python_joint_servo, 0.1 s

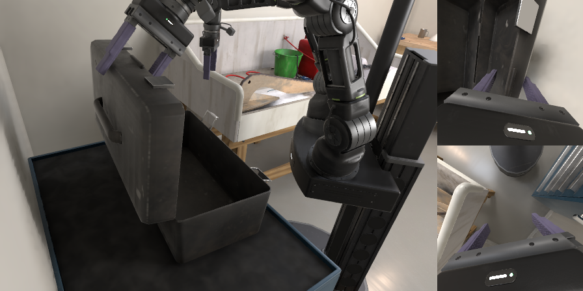R joints -27 26 -25 79 -10 79 6, 549 -198 108, 0 0 -100, 0 100 0, 110. L joints -53 31 -98 70 9 59 -85, 561 515 305, 45 48 -75, 58 48 65, 69. Torso joints 541. Camera 303 996 498, 13 -84 -52, -98 -19 7
right.servo_j([-0.479, 0.452, -0.434, 1.372, -0.167, 1.387, 0.113])
right.gripper.move(0.110)
left.servo_j([-0.922, 0.536, -1.716, 1.221, 0.157, 1.028, -1.487])
left.gripper.move(0.069)
torso.move(0.541)

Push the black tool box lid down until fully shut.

right.servo_j([-0.479, 0.452, -0.434, 1.370, -0.166, 1.388, 0.113])
left.servo_j([-1.142, 0.596, -1.897, 1.347, 0.099, 1.051, -1.434])
left.gripper.move(0.068)
